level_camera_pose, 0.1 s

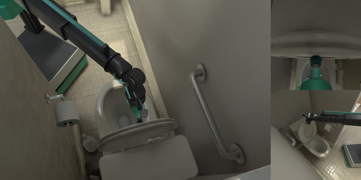R 67 821 219, 18 79 -59, -88 -15 -46, 40. Camera 1714, 5 92 40, 100 -6 0
R517705305518579441412485454040

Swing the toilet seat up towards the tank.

R516705306
